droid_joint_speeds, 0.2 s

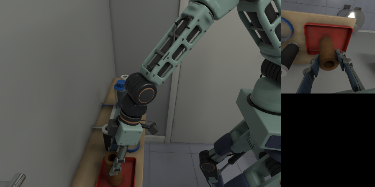R joints -20 40 8 97 -13 23 11, 579 275 112, 30 15 -94, -44 90 0, 48. Torso joints 383. Base. Camera 434 610 611, 13 -83 -55, -99 -15 0

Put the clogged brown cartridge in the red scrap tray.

[-0.01, 0.07, -0.02, 0.00, -0.01, -0.07, 0.01, 0.72, 0.000, 0.000, 0.000, 0.00]
